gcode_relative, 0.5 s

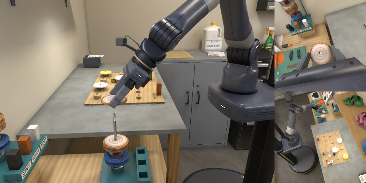R 635 270 1062, 64 -5 -76, -7 -100 1, 73. Base. Camera 653 862 1302, -14 -92 -36, -99 15 -2

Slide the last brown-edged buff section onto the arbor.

G91 G1 X2.8 Y27.4 Z-20.0 A0.0 B0.0 C0.0 S62.8
